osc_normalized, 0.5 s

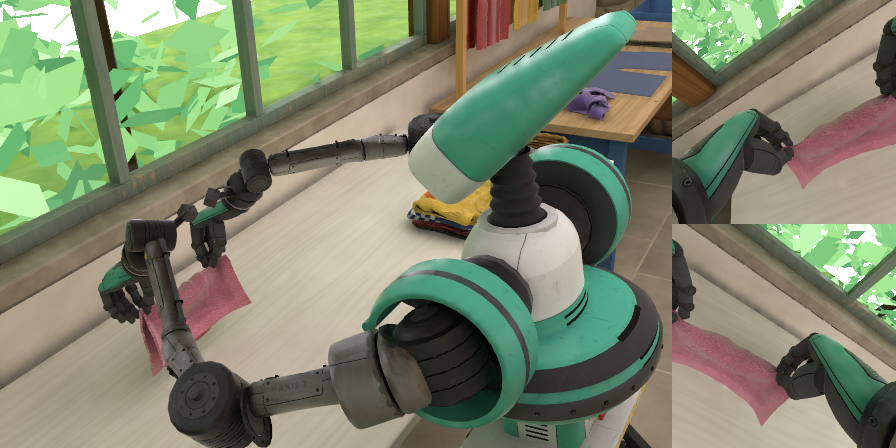R 676 -49 173, -1 13 -99, 100 3 0, 0, tips 16 44 122, 19 58 125, 4 58 126, -12 52 122, -27 53 110. L 671 135 173, 1 -15 -99, -100 -3 -1, 0, tips 19 -44 122, 23 -58 126, 4 -55 124, -12 -51 122, -28 -54 109. Base. Camera -266 858 880, 52 -73 -45, -83 -55 -7

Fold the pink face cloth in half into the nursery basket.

[0.000, 0.000, 0.000, 0.000, 0.000, 0.000, 1.00, 0.000, 0.000, 0.000, 0.000, 0.000, 0.000, 0.000, 0.000, 0.000, 0.000, 0.000, 0.000, 0.000, 0.000, 0.000, 0.000, 0.000, 0.000, 0.000, 0.000, 0.000, 1.00, 0.000, 0.000, 0.000, 0.000, 0.000, 0.000, 0.000, 0.000, 0.000, 0.000, 0.000, 0.000, 0.000, 0.000, 0.000, -0.008, -0.603, -0.015]
